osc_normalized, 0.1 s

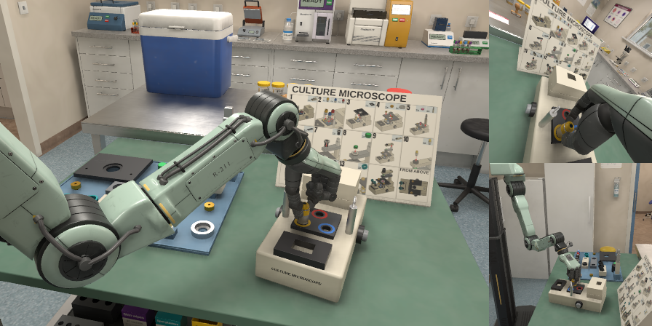R 442 -513 119, -1 -1 -100, 58 -82 0, 9, tips 17 36 149, 23 73 150, 8 54 84, -14 50 74. Camera -233 -367 561, 89 -2 -45, -1 -100 3

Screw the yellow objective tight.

[0.000, 0.000, 0.000, 0.000, 0.000, 0.000, 0.85, -0.008, -0.035, 0.006, -0.004, 0.034, 0.006, 0.000, 0.000, 0.000, 0.000, 0.000, 0.000]
